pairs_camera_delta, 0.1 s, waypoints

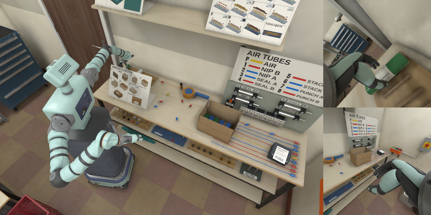R -140 158 1035, 11 8 99, 99 8 -12, 32, tips 13 17 105, 18 62 106, 4 62 105. L -393 -427 2011, 10 66 74, 85 34 -41, 48, tips 12 -9 105, 18 -69 105, 4 -70 105. Base. Camera 1323, -4 -64 -77

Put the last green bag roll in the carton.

R: rotation rx=+0.0 ry=+0.4 rz=+0.4 grip=-1 thumb thumb_x=+0 thumb_y=+0 thumb_z=+0 index index_x=+0 index_y=+0 index_z=+0 middle middle_x=+0 middle_y=+0 middle_z=+0 | L: position x=+1 y=+18 z=+22 rotation rx=+0.2 ry=+0.2 rz=+0.2 grip=+1 thumb thumb_x=+0 thumb_y=+1 thumb_z=+0 index index_x=+1 index_y=+0 index_z=+0 middle middle_x=+0 middle_y=+0 middle_z=+0
